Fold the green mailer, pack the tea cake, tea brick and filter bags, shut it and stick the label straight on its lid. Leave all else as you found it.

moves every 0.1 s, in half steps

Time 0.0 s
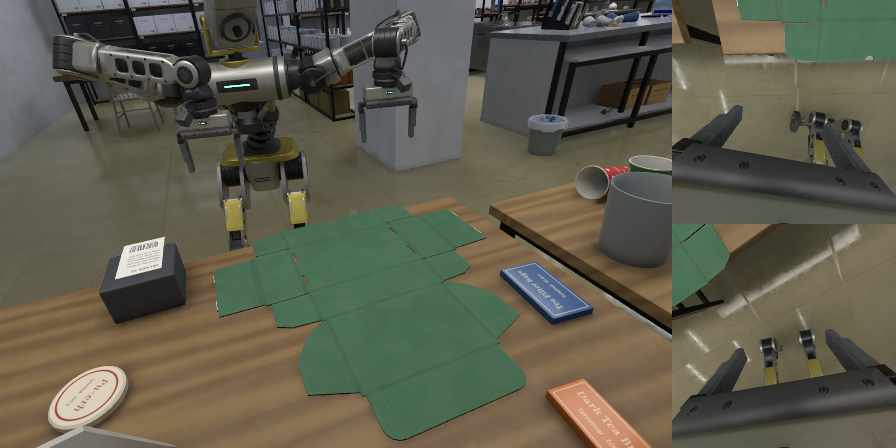C530 R423576461500600500400500491110e354510478 L529571479500600500400500491110e550515548

hold
R500494500 L500494500
R500480500e500482500 L500482500e500482500
R500468500e500466500 L500468500e500466500
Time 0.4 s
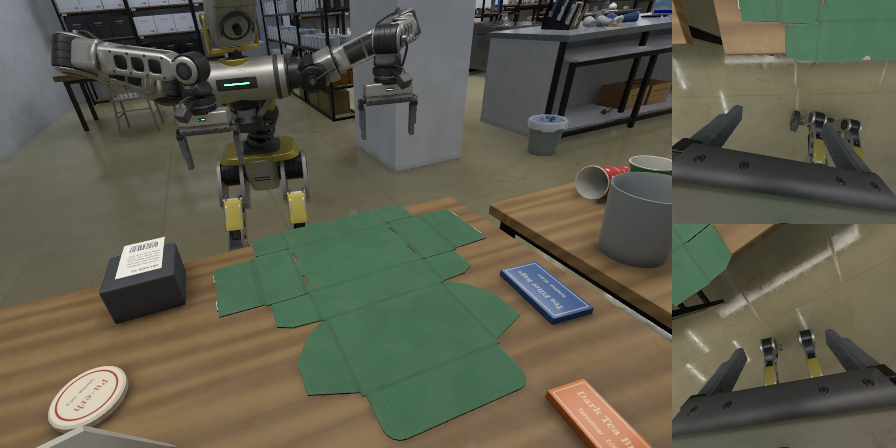C530 R423573461500600500400500491110e354509478 L529568479500600500400500491110e550513548

R500466500e500462500 L500466500e500462500
R500478500e500474500 L500476500e500474500
L500490500
hold
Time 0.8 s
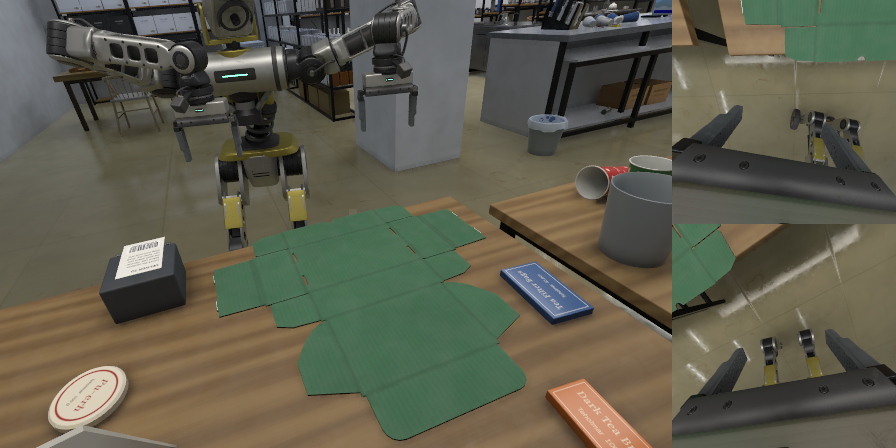C530 R423569461500600500400500491110e354503478 L529564479500600500400500491110e550507548

R500500500
hold
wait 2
L501502497498500501500
L502502493496500500500
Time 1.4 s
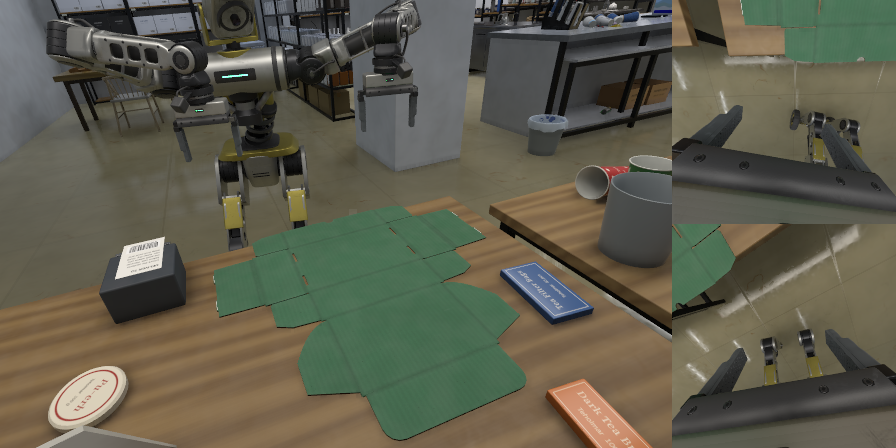C530 R423569461500600500400500491110e354503478 L529564479500600500400500491110e550508548

L503504486491500499500
L503506480485500499500
L505508473480500499500e504508511
L504506466476500498500e505510513
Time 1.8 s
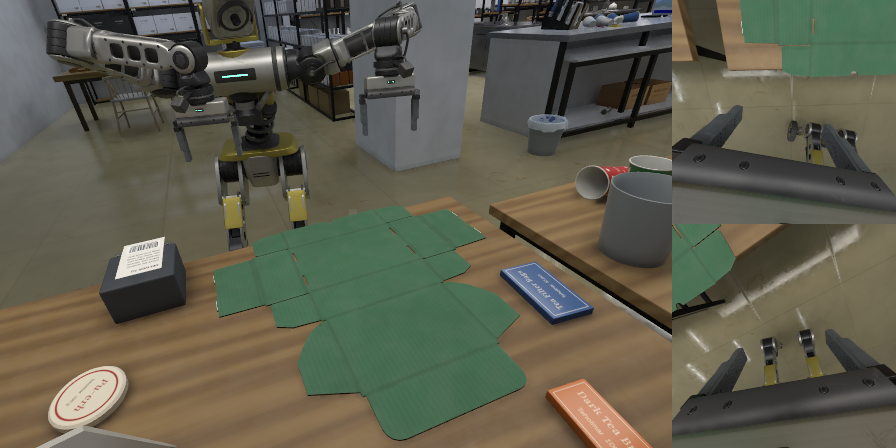C530 R423569461500600500400500491110e354503478 L530566473501599487400500491110e551510549

L502502461471502498500e506514517
L500502455465504498500e508524516
L497498448461504500500e508528516
L491492443458506501500e508530516
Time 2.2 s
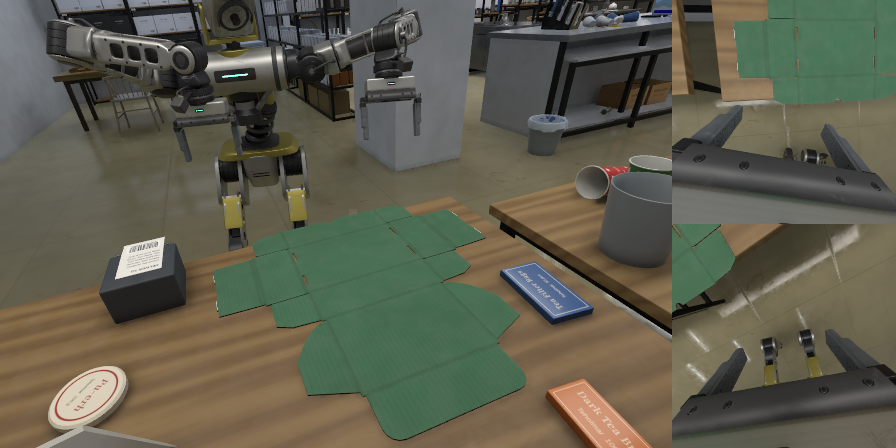C530 R423569461500600500400500491110e354503478 L530566463500592462400498494110e552514552

L484484442453510501500e508534514
L477474438449512502500e508536514
L466464438448516503500e508538514
L454452441443520502500e507542512
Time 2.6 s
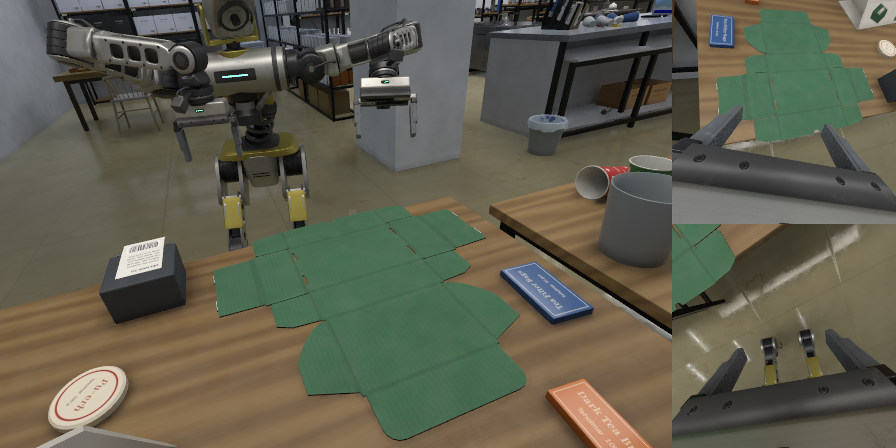C530 R423569461500600500400500491110e354503478 L524559450493572431400496506110e553521555

L443438445438526500500e507550506
L433426453435532499500e506550504
L424412465431536494500e504550500
L417400478424540486500e502554495
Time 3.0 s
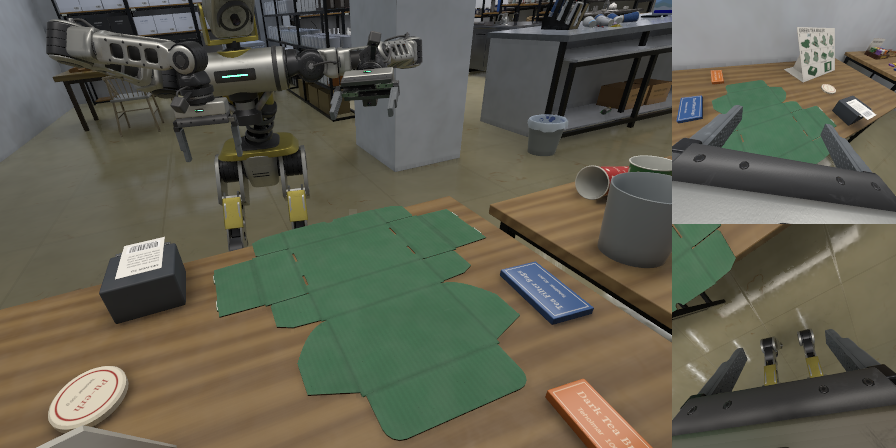C530 R423569461500600500400500491110e354503478 L509542441474531409405508530110e555530556

L412392493418544476500e502550489
L413390507412544461500e500546483
L416396521409538447500
L420414532408532439500
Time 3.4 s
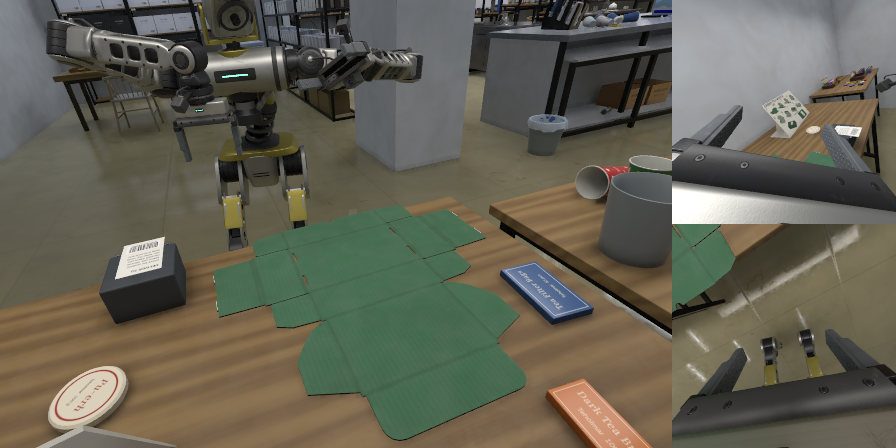C530 R423569461500600500400500491110e354503478 L490520444448485416427559534110e554540552

L421432541406526433500
L420452548403522430500
L415472554403522430500e492516456
L411492559403524430500e494502455
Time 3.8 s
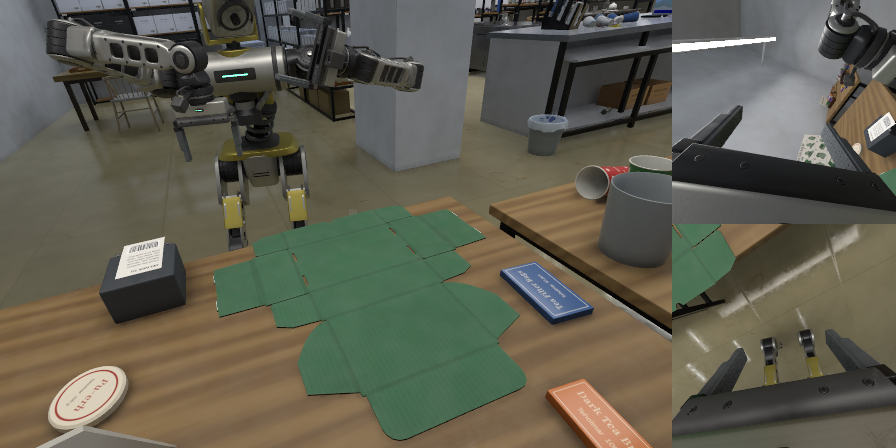C530 R423569461500600500400500491110e354503478 L472511455421468447473595484110e553545544

L413512565403524430500e494496457
L416534566403528432500e494496455
L426552564404530434500e488492451
L439568559407534435500e489484455
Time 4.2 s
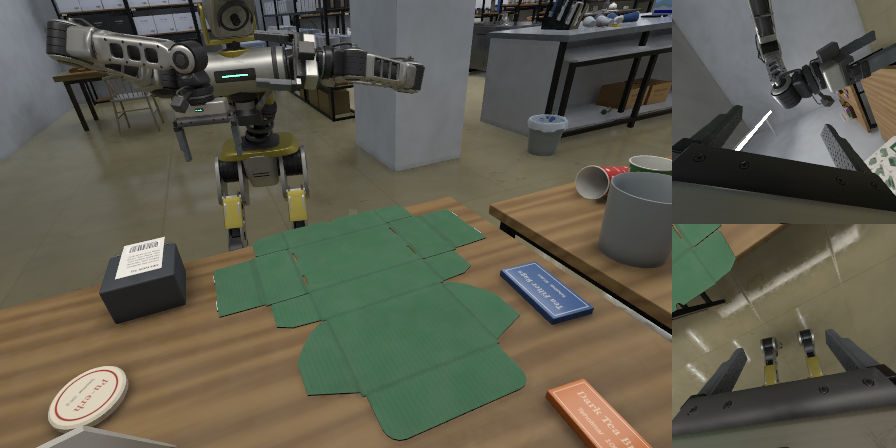C530 R423569461500600500400500491110e354503478 L455519469402489484505564423110e551544534

L453582552409538436500e490480457
L471592541414542436500e487476454
L488596530421544438500e490468461
L507596519427544438500e488460464
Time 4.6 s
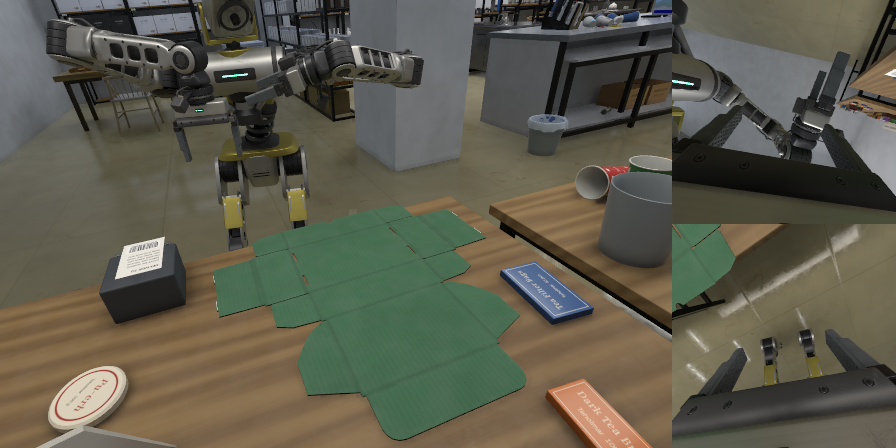C530 R423569461500600500400500491110e354503478 L450539477406533509492505400110e549539525

L524590508434544439500e488462468
L538582498441544441500e485464472
L550572492450544442500e486462473
L561562485456542442500e488462479
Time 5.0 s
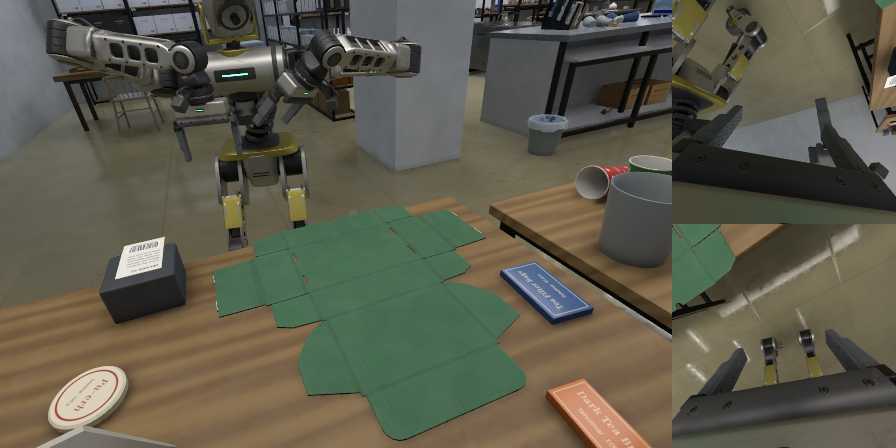C530 R423569461500600500400500491110e354503478 L457554477430570514460477411110e546531519

L567548479462540446500e487460482
L569534478470536449500e489460487
L568522476475532452500e489464489
L566512477479526457500e488466492
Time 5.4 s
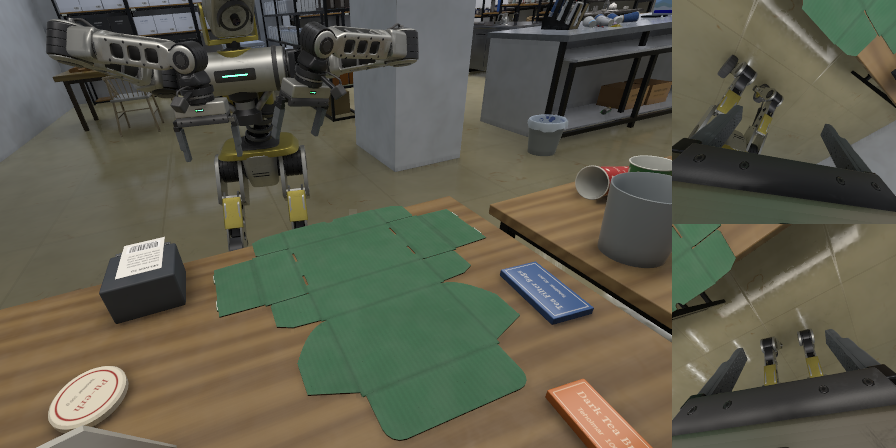C530 R423569461500600500400500491110e354503478 L472563472465593508429479433110e543523516

L561504479485522461500e491474493
L553500482489520466500e491478493
L546498485491516471500e492478497
L538496488493510477500e496482500
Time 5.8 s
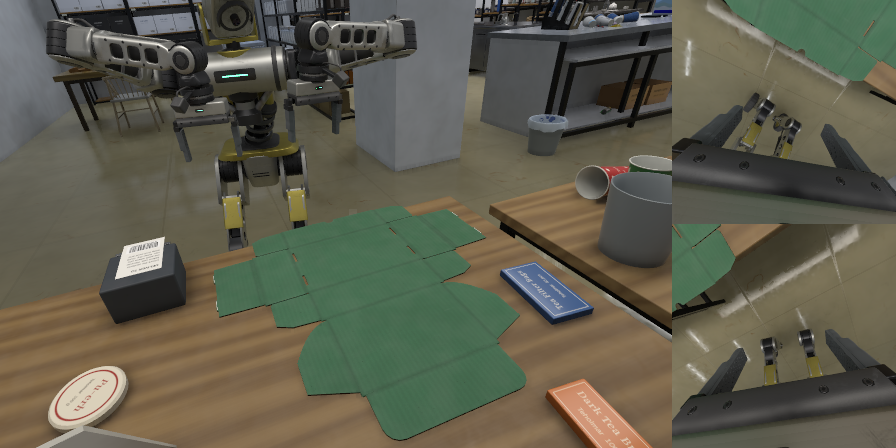C530 R423569461500600500400500491110e354503478 L485563468493600502415495447110e542517515

L527494492495508482500
L515496494498506488500
L506498498
hold
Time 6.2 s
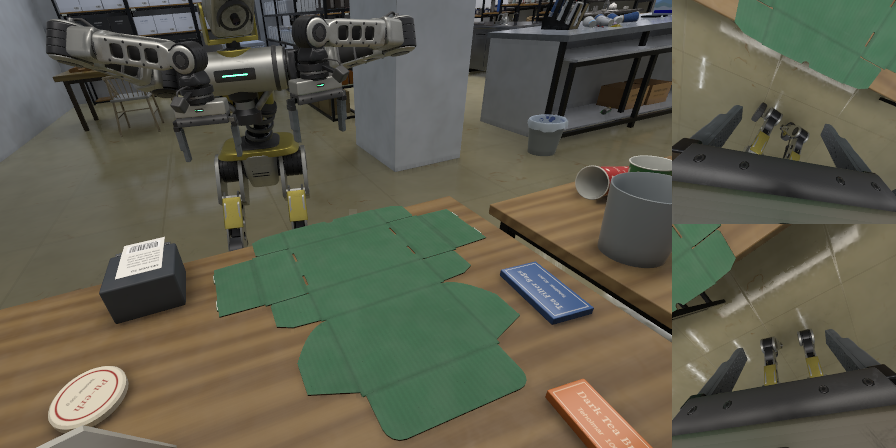C530 R423569461500600500400500491110e354503478 L488562467500600500413500450110e541516514

L500500500
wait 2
B502500503
B506500509
B511500519
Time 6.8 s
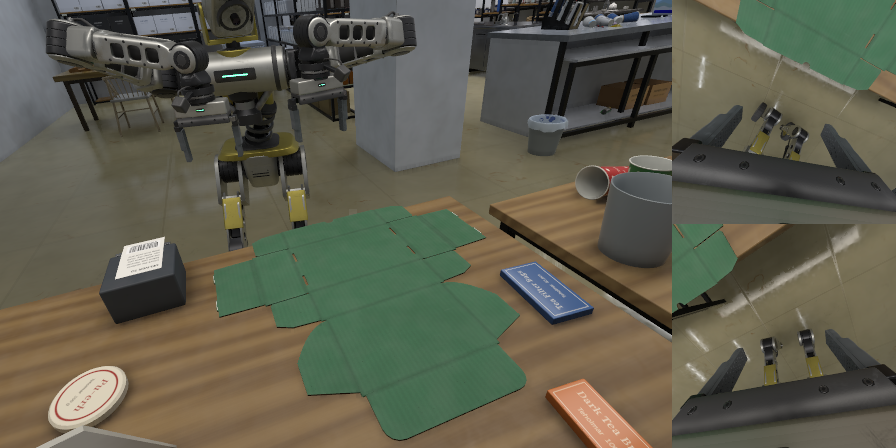C530 R424569460500600500400500490110e355503476 L488562466500600500414500449110e541516515

B517500529
R502500499 L503500501 B523501538
B529501547
B533502555
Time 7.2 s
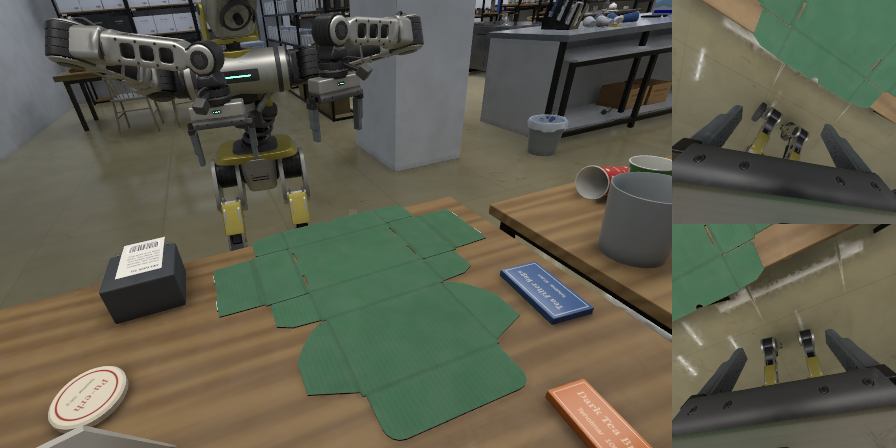C530 R437569451500600500402500479110e366503459 L501562465500600500420500440110e547516519

B537502561
R503500501 B541503567
B544503572
L502502499 B546503576
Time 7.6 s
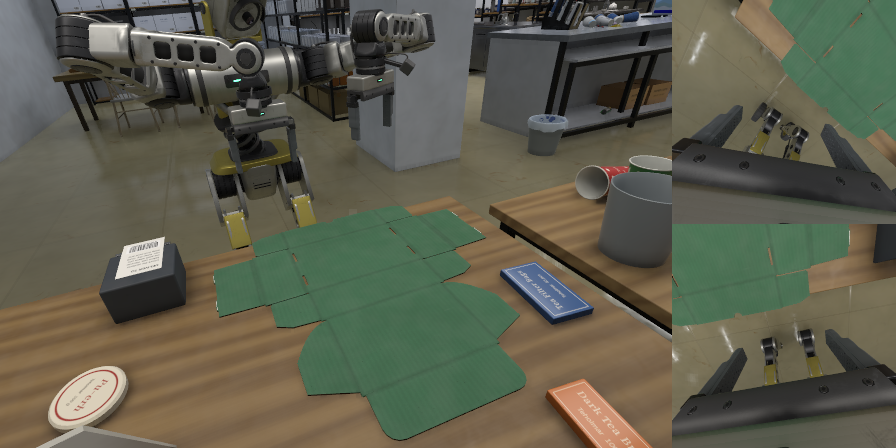C530 R462569439500600500408500460110e391503433 L522562465500600500434500425110e557516527

B547503579
L501500502 B548504581
B549504581
B549504580
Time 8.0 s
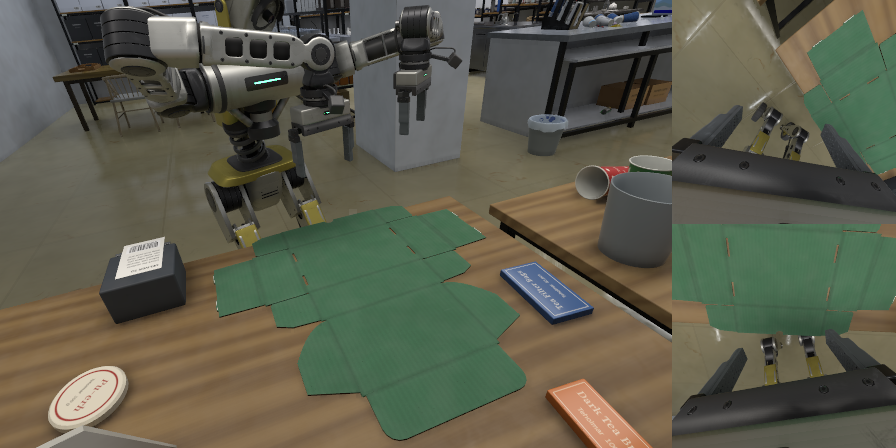C530 R491569432500600500419500442110e428503409 L543562470500600500451500413110e565516540

B547503579
B545503576
B543503571
R500500500 B540503566
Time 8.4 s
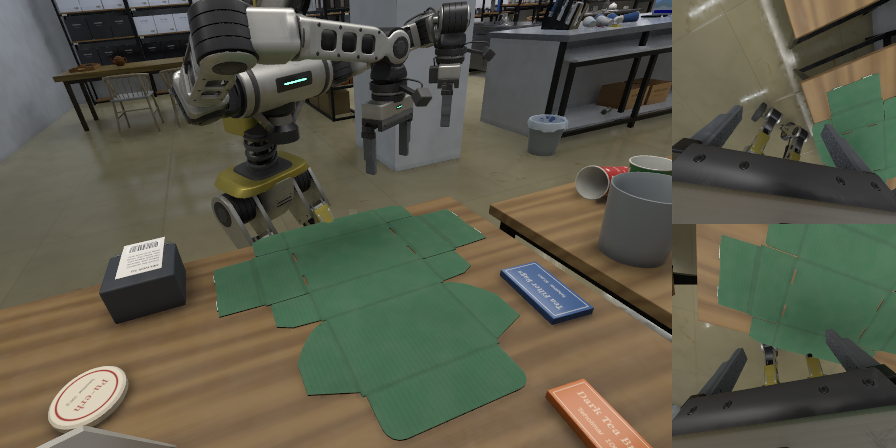C530 R527569432500600500437500423110e466503394 L568562482500600500475500403110e571516554

B536502560
B531501553
L499500498 B527501545
B522501536
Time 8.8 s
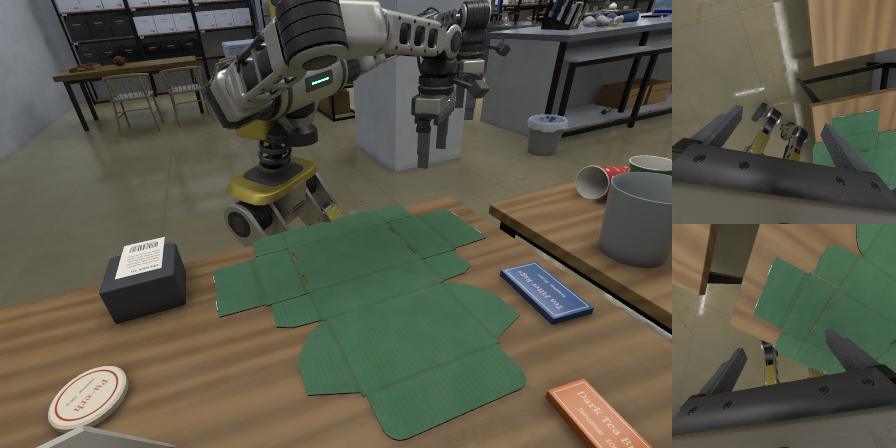C530 R549569436500600500450500413110e496503389 L581562493500600500492500400110e572516564

B516501527
R497500499 B510500518
L497498499
hold
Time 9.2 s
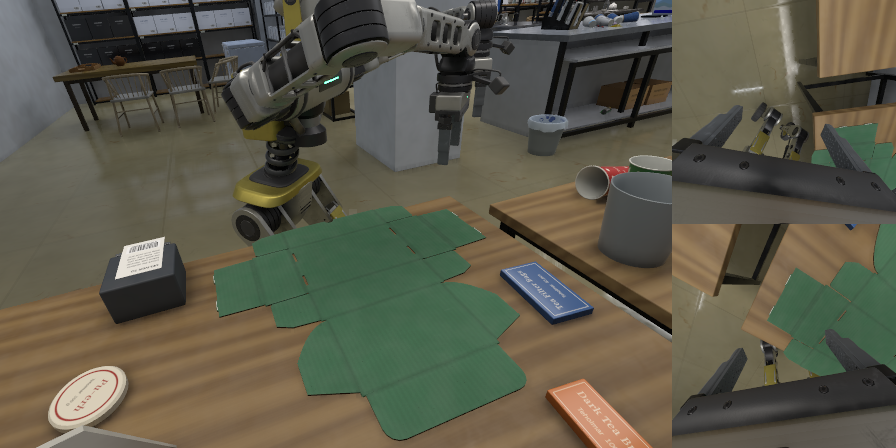C530 R557569439500600500455500411110e506503389 L586562497500600500497500400110e573516567

hold
hold
hold
hold
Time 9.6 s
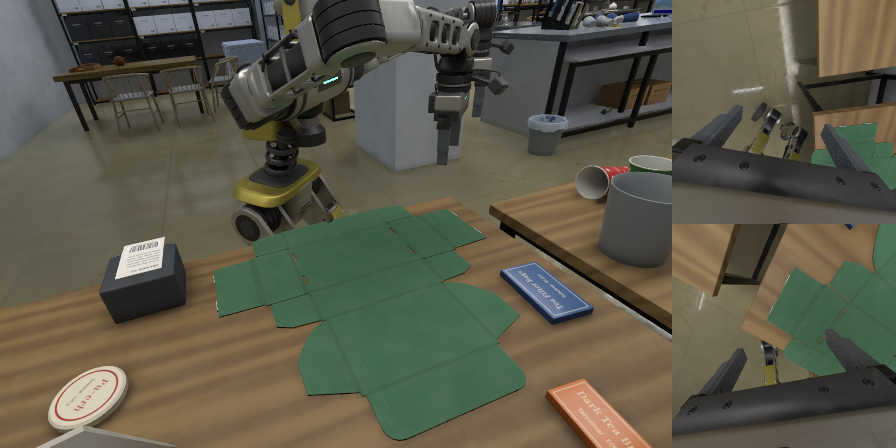C530 R556569439500600500455500411110e505503389 L585562497500600500497500400110e573516567

R505508457494508496476
R510518415491516493500
R512522397490520491500
R512522397488518492500
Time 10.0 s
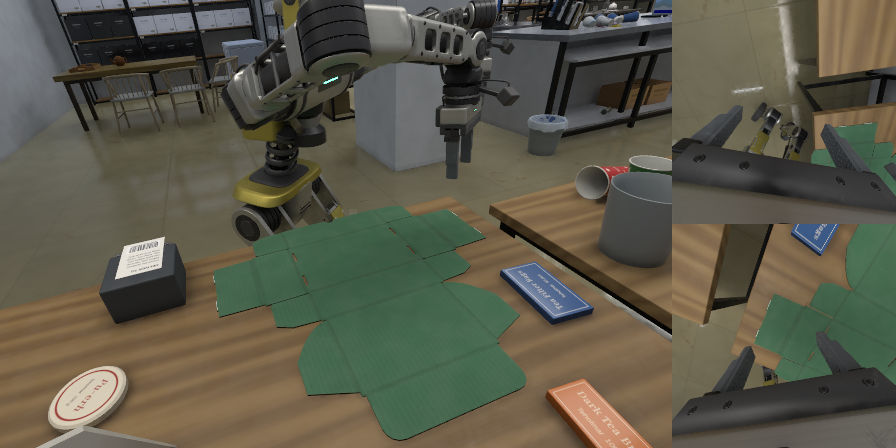C530 R558572421505600493445497416086e500505383 L585562496500600500497500400110e573516567

R513522399488518492500e466504472
R512522397488520490500e469506475
R512520397488520490500
R513520399488518492500
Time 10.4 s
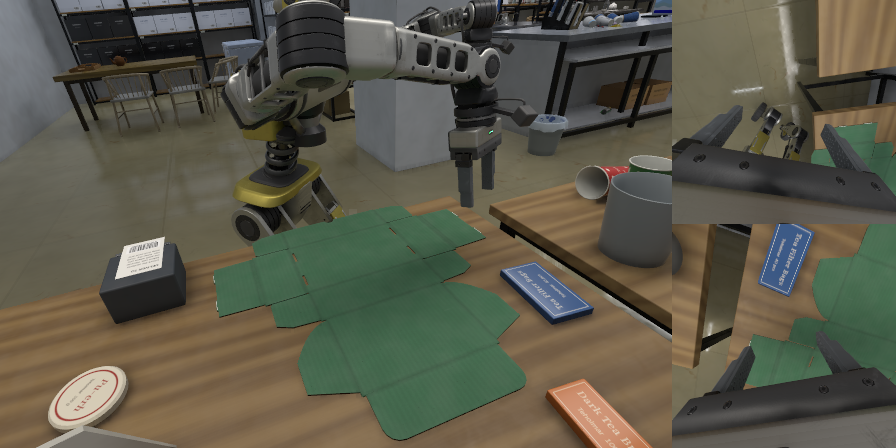C530 R561577399510598484434494426086e493507377 L585562497500600500497500400110e573516567

R513520399488518492500
R513520399488520490500
R510520398488520490500
R510520398488518490500
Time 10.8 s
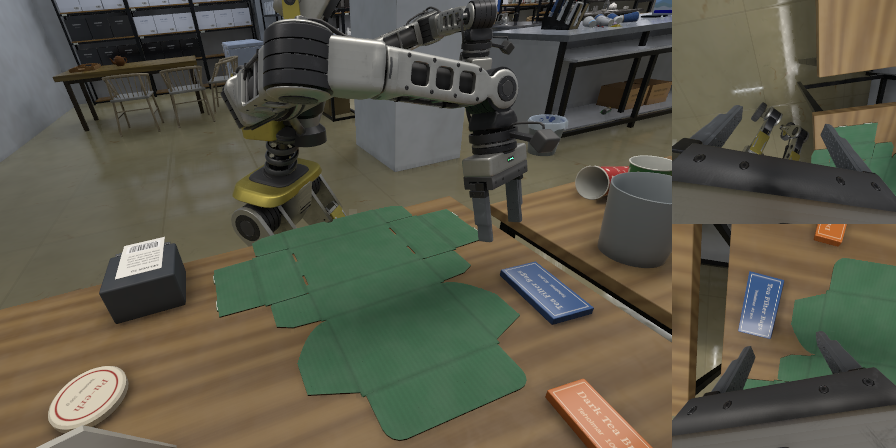C530 R563582377513596474423493436086e489511373 L585562497500600500497500400110e573516567

R513520399488518490500e493512492
R513520399488520490500
R511518400488520492500
R510520398490518491500
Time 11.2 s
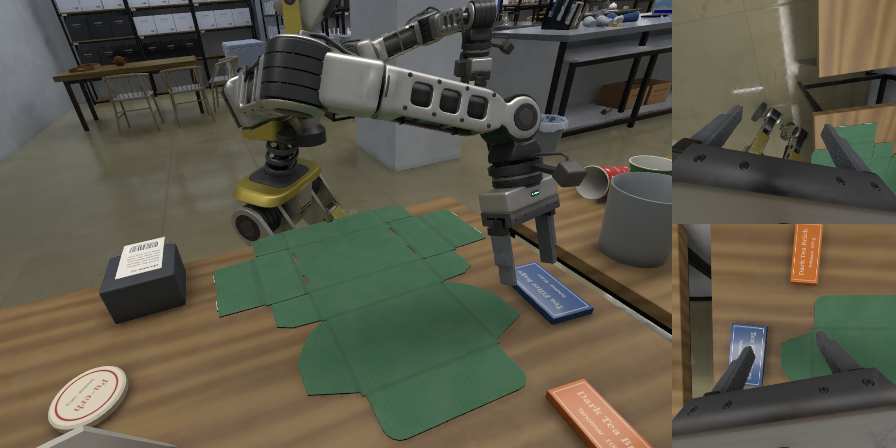C530 R566586355515592464414494449086e488515371 L585562497500600500497500400110e573516567

R513520399488518490500
R511520400488518490500
R511518400488518490500
R511518400488518490500
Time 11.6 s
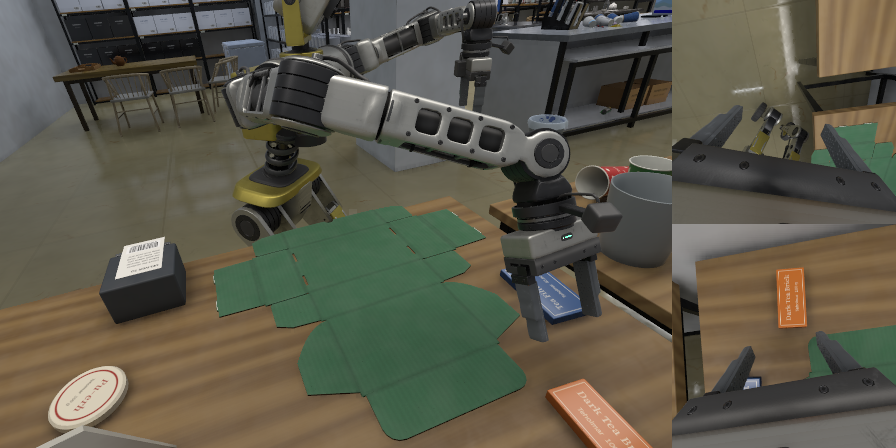C530 R568590332516587454408496462086e491521371 L585562497500600500497500400110e573516567

R509518407488518492500
R509516417490516491500
R510514426491514493500
R510512436493512492500
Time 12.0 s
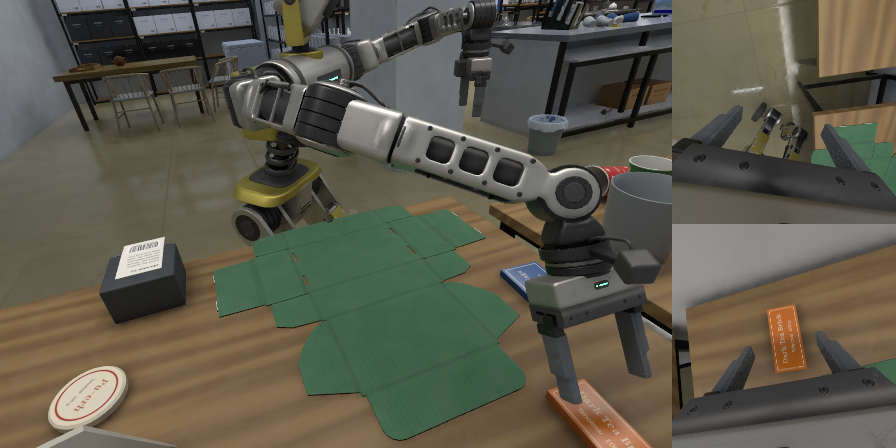C530 R569593316514583447404498472086e498529374 L585562497500600500497500400110e573516567

R507508463496508495500
R504502488
hold
hold
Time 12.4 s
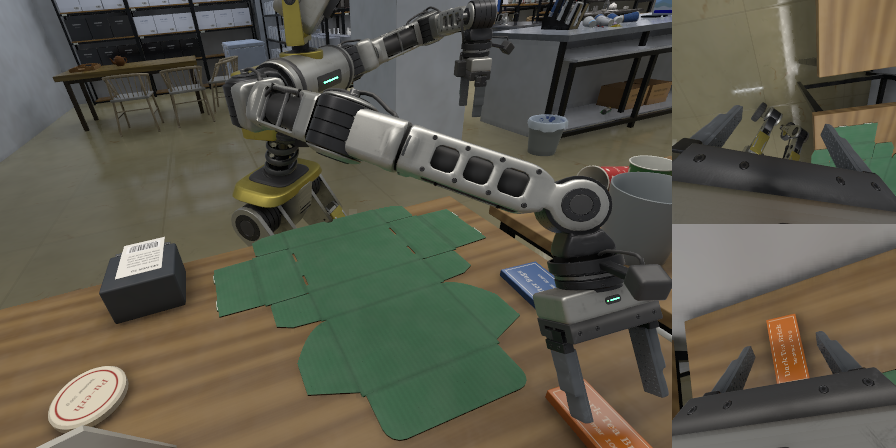C530 R570594311514582445403500475086e501533376 L585562497500600500497500400110e573516567

R502524499
R502548499
R502556499
R502544499
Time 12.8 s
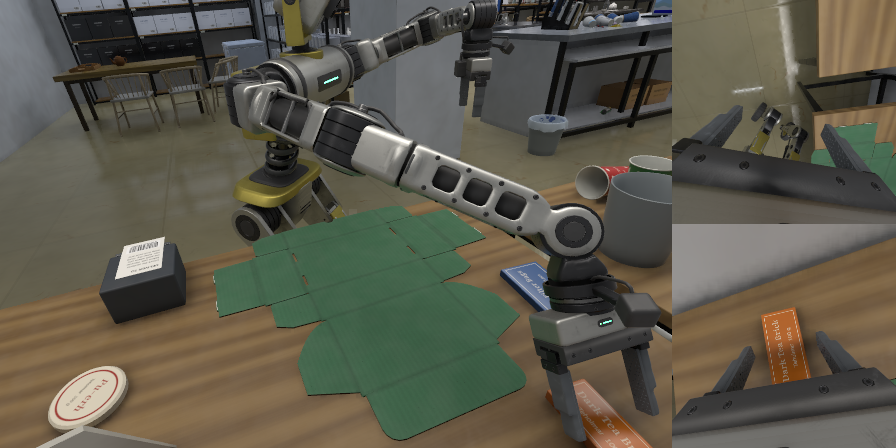C530 R570603311514582445403500475086e503538378 L585562497500600500497500400110e573516567

R501532502
R500522500
R499512498
hold
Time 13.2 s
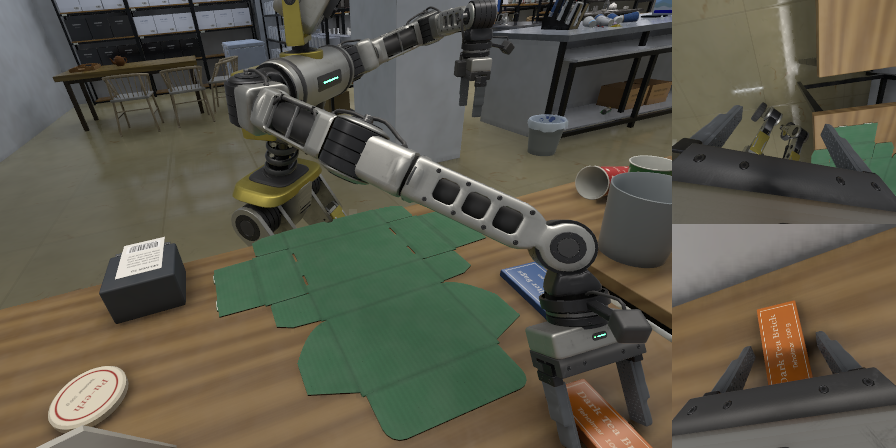C530 R570608311514582445403500475086e505542380 L585562497500600500497500400110e573516567

R500500500
hold
R500500500500500500463
hold
hold
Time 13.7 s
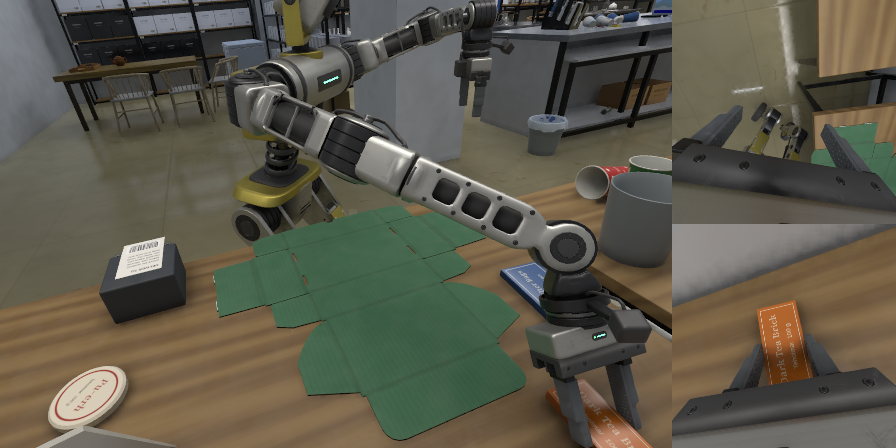C530 R570608311514582445403500475056e505542380 L585562497500600500497500400110e573516567

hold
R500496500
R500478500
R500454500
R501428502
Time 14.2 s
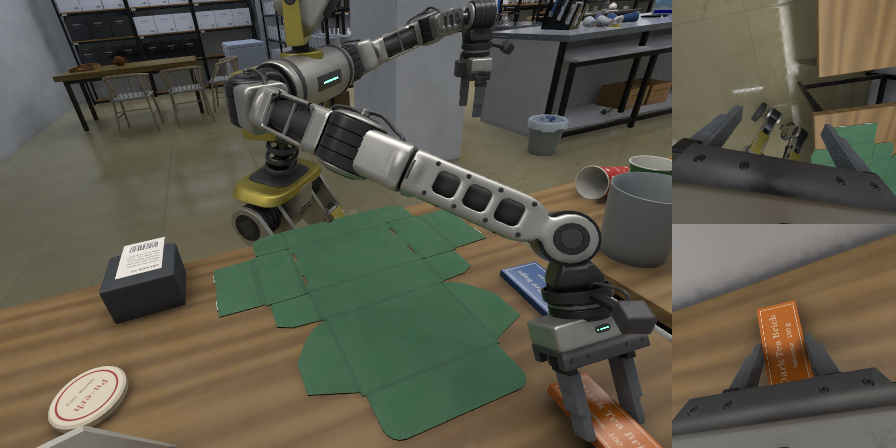C530 R570603311514582444403500475056e503538378 L585562497500600500497500400110e573516567

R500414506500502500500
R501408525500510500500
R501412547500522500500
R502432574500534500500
